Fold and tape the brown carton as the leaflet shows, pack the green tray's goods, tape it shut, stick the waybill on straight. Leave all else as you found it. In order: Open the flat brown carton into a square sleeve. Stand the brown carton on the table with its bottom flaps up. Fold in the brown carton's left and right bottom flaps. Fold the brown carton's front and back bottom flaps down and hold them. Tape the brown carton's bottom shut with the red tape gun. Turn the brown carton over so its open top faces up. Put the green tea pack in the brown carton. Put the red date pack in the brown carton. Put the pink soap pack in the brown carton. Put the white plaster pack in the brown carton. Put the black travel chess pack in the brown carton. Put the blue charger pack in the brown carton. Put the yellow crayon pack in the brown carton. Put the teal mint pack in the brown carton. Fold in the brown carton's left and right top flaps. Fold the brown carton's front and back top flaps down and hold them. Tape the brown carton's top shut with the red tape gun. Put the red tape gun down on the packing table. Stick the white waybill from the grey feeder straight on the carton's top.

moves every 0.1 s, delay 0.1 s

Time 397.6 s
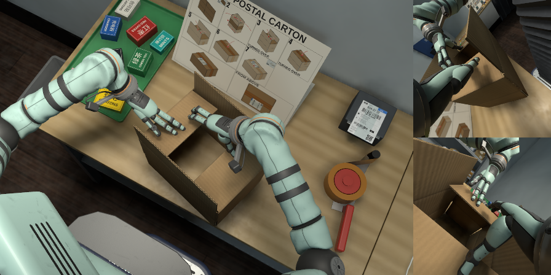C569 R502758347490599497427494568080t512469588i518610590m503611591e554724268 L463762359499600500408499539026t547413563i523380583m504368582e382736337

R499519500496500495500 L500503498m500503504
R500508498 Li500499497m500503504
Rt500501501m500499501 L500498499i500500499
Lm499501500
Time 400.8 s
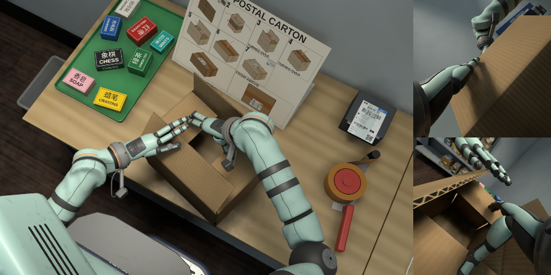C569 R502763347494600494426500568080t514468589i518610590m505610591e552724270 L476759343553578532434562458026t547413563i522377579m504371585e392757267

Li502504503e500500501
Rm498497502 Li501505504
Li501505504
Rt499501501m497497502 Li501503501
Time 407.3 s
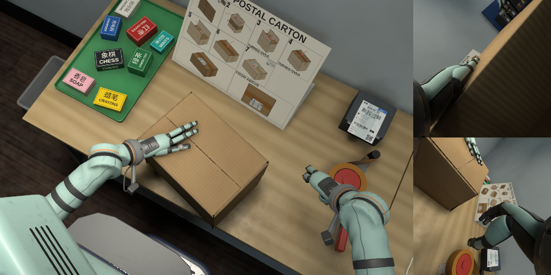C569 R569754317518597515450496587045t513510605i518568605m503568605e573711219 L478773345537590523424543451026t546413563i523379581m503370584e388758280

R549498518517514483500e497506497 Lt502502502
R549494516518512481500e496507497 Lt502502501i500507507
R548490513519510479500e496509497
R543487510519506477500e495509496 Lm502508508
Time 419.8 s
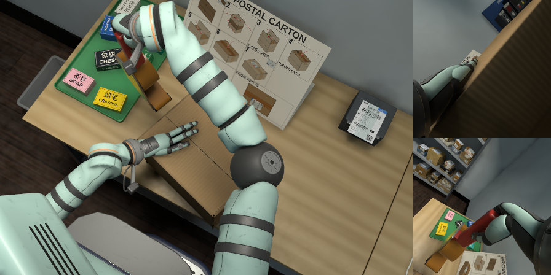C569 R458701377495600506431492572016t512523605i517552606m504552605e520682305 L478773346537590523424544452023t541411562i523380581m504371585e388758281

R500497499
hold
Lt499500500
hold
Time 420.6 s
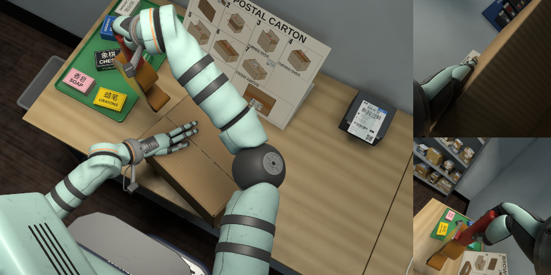C569 R458705376493600505432492573016t511523605i518551606m504552605e523685305 L478773346537590523424544452023t541411562i523379581m504371585e388758281

R505517490494501498500
R506510491491501494500
R506504492488500491500 Li499507507
R506500493487500489500
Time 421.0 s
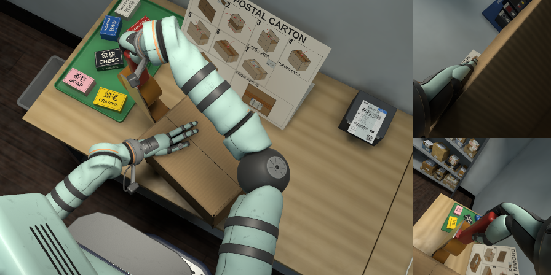C569 R461712371501600492432507573016t511522605i518550605m504552604e522684305 L478773346537590523424544452023t541411562i522380581m504371585e388758281

R506499493487500488500t504528489i499484493
R507495493489500490500 Lm500513512
R507490493491500493500t504526490i499480492m500487496
R507484492t504524491i500477491m500485494
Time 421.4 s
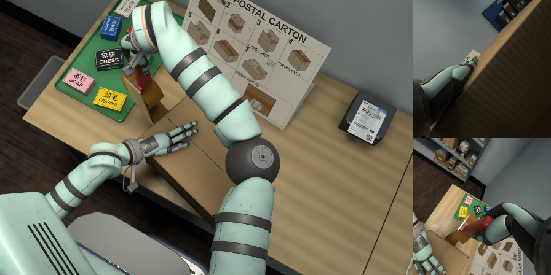C569 R464710369513597479434525571018t511526604i516556606m504557606e518676306 L478773346537590523424544452023t541411562i523379581m504371585e388758281

R507480492
R509479490500501500500t504522492i501476491m501482493
R511481488502501502500
R513483486504500503500 Li498507508
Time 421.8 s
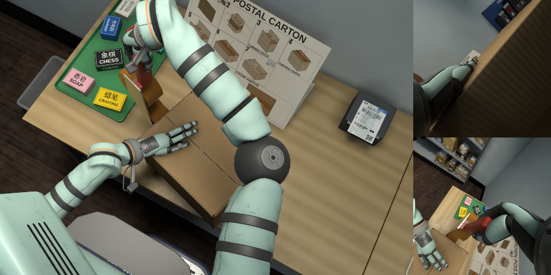C569 R467703366509598483434519572018t513526604i522556607m504558606e525674304 L478773346537590523424544453023t541411562i523379581m504371585e388758281

R514484485505500505500i495475490
R515486484506500506500
R515489484506500507500 Li498508508
R516492483506500507500t503523491i503477491m500486494 Li498508507
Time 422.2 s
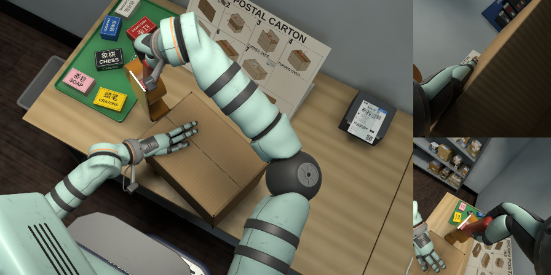C569 R472697360497600495432502574017t513525604i512555606m503554605e538680299 L478773346537590523424544453023t541411562i522379582m504371585e388758281

R516495483506500506500e524520484 Li498509508
R516497484506500506500 Li499507507
R516498484506500506500
R516498484505500506500 Li499507507
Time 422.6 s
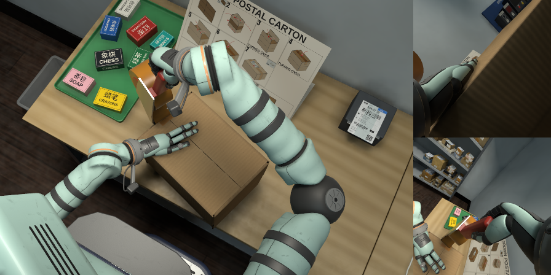C569 R479696354487599506433487573016t514524604i515554606m503553605e549690291 L478773346538590523424544452023t541411562i522379581m503371585e388758281

R515499484504500505500t501525490m501489495
R515500485504500504500
R515500485504500504500
R511499488503500503500 L498499501e500500508
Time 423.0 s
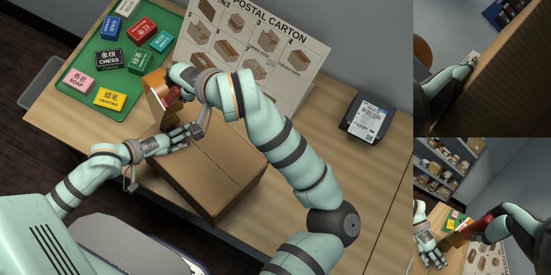C569 R486697347480597513435477572016t514524604i515554606m503552605e556697283 L478773346538590523424544452023t541411562i522380581m503371585e388758281

R505499494 L498486501e496500518
R502499498t499525491 L498481500t503501500e495500520
R500498498 L496484497t505501500i500499499m501508507e495499513
R500498497 L495488492499502501500i501495495m501499499e493498506
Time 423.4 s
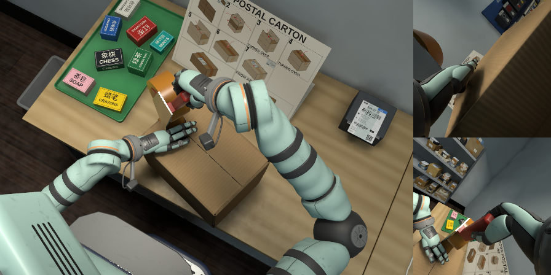C569 R488697346479597514435476572016t514524604i515553606m503553605e558698281 L477767346535591522423541452015t543412563i521386588m504383597e386758287

R501499496 L494492487500504501500t504501500i501494494m500493495e490498503
R502499495 L492495481500506500500m500490492e484497500
R502499496501500501500 L489498475500508500500m499493493e478496496
R501499497 L487498472500509500500
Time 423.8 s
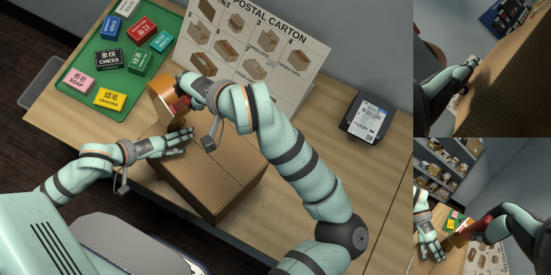C569 R489697344479597514435475572016t512524604i516553606m503553605e559699279 L474765338536591519419541459023t547413563i522380582m504375590e379756286

R501499497 L486498471500509500500
R502498497 L489501472499507500500m500499499
R502499496 L495504472499504500500m500496496
R502499496 L499509479500502500500
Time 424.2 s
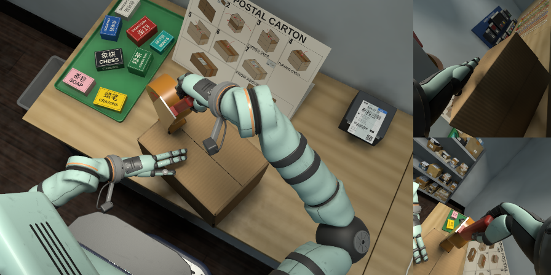C569 R490697343478597514435475572016t512523604i516553606m503553605e560699278 L470766325538591515415541467023t547413563i522380582m503375590e370754281

R503499496 L500517490
R502499497 L500519498m500500499
L500517500m500500499
L499511500m500503503
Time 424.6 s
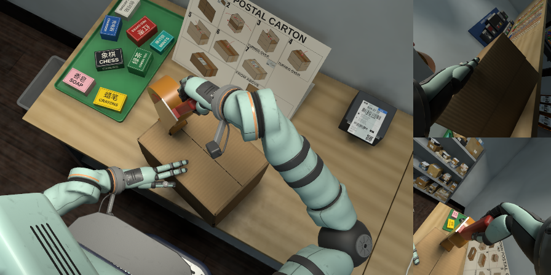C569 R491698342478597514435475572016t512523604i516553606m503553605e560700277 L471773323539591515415542468026t547413563i522378580m503370584e368753279

L498507499m501501501
Lm501504504
Lm501504505
Lm501505505
R506499496500499500500 Li501503504m501505505
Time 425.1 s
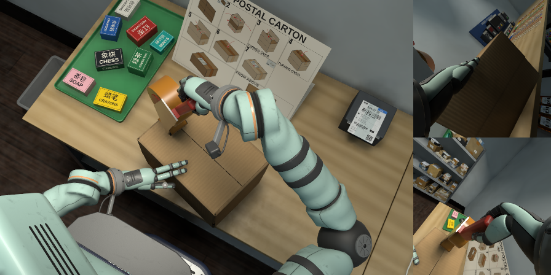C569 R491698342478597514435475572016t512523604i516553606m503553605e560700277 L470774323540590515416543468027t547413563i522377578m503368582e368753278

R516500490500498500500 Li501504505m501506505
R522501485501498500500
R524501481501498499500 Li500505506m500506505
R525501477 Li500506507
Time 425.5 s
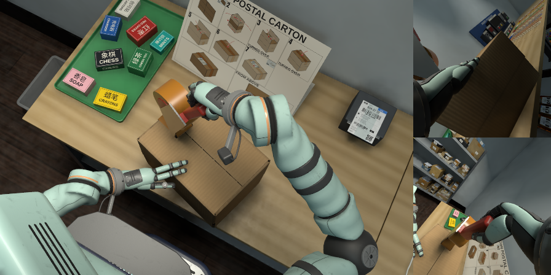C569 R498698338478596515433474570017t512523604i516553606m503553605e566701269 L470774323540590515416543468028t547413563i523377578m504368581e368753278

R526500474499499499500 Lm500506507
R526499473 Li500507508m500507507
R526500473 Lm500507508
R526500473 Li500508509
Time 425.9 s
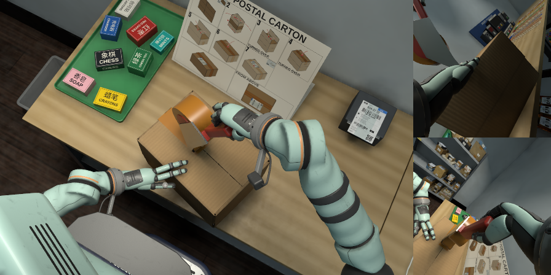C569 R510698327478596515432474569017t512524604i516553606m503553605e572703255 L470774323540590515416543468027t547413563i523377578m504369581e368753279

R526499473 Li500508509m500507508
R526499473 Li500509510m501507509
R526500473 Li500509510m501508509
R525500475 Li500510510m501508509
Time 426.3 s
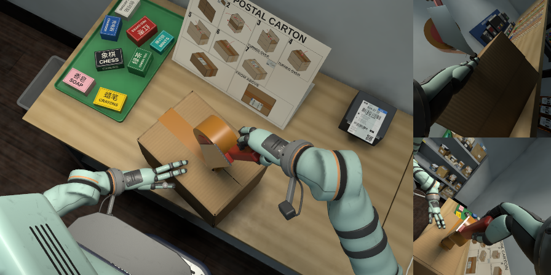C569 R522698315478596515432474569017t512524604i516553606m503553605e576703239 L470774323540590515416543468027t547413563i522378579m503369582e368753279

R523500477498500499500 Li500510510m501509509
R520500480500500500500 Li500510510m501509510
R517500483502500503500 L499505501i500510510m501508509
R514500486506500507500 Li500510510m501507508
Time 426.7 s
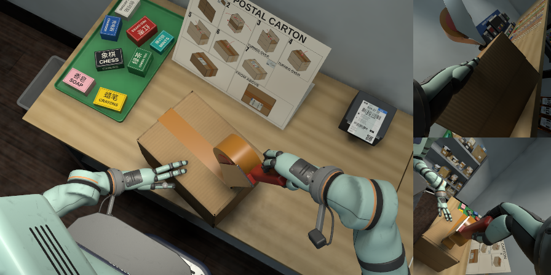C569 R532699305477596517433472568017t512523604i516553606m503553605e576704225 L470773322541590515416544468026t547413563i522379580m503370584e367753278

R513501487510500510500e487529477 Lm501508509
R514504487512500512500 Lm501509509
R515506486513500512500 Li500511511m501509510
R516506485513500513500
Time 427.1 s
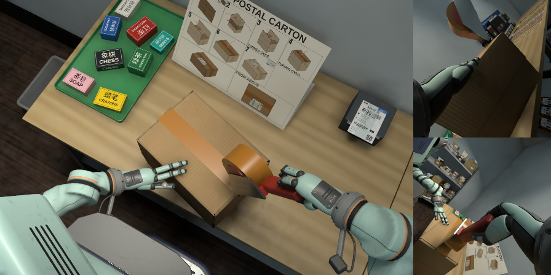C569 R538700300462587531439451563016t511524604i516552606m503553605e569718214 L470773322541590516416544468026t547413563i522379580m504370584e367753279

R516507484513500513500 Lm501509510
R518510483513500513500 Lm501509509
R520513481514500513500
R521517479514500514500 Lm501509509
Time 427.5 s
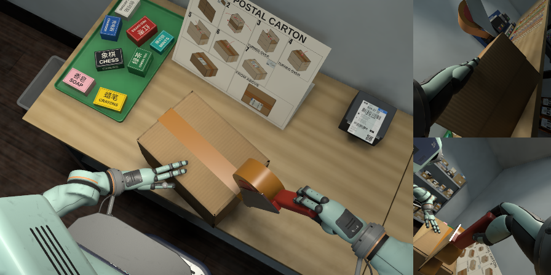C569 R546704292447571546451429551016t510523604i516552605m503553605e558730206 L470773322541590516416544468025t547413563i522379581m504371585e367753278

R522520477514500514500
R520522481512499512500e477518494
R514524487509499509500e483514498
R508518493505500505500t505526490e489508499 Lm501509509
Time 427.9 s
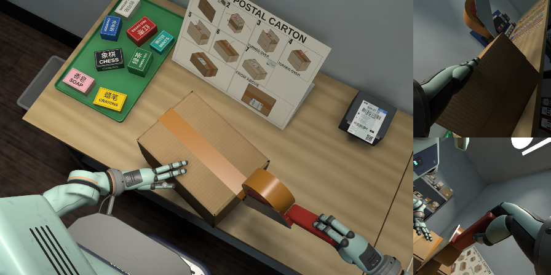C569 R555713283436550558465414537016t509523604i516552605m503553605e548738201 L470773322541590516416544468025t547413563i522379581m504371585e367753278

Re496504500
R499499501501499501500
Lm501510509
hold
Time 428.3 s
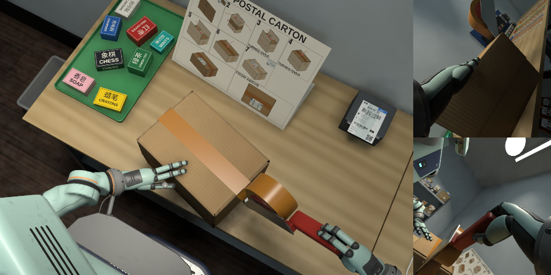C569 R556717282434547559467412535016t510523604i516551605m503553605e547739201 L470773322541590516416544468025t547413563i522379581m504371585e367753278

R496498502t506527490i501482492
R491498504501501502500
R490497504503501505500 Lm501510510
R494496504507501508500 Lm501511510
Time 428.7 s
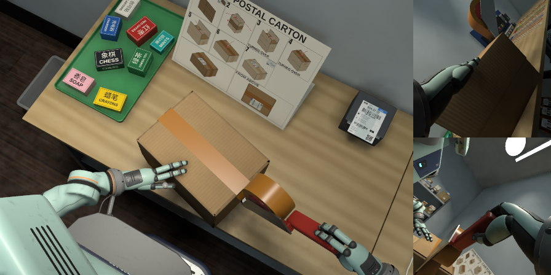C569 R554717283434546559469411535016t511523604i518551605m503553605e545740201 L471773322541590516416544468025t547413563i522379581m504371585e367753278

R497496503510500510500
R497496503511500510500t506528490i499484493
R497497504509500508500 Li501511510m501510510
Rt509531490i499488496m500492496
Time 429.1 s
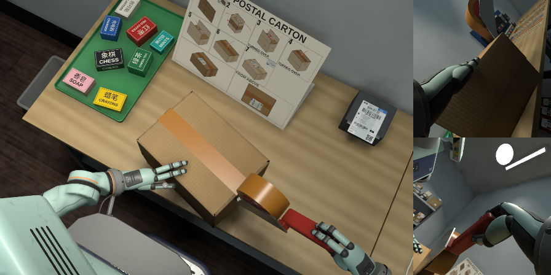C569 R553716283430532564480405525019t509518604i518548604m503551605e540745204 L471773322541590516416544468025t547413563i522380582m503372585e367753278

hold
Rt511533489 Lm502511510
Li501510509m502510510
R498502503504500504500
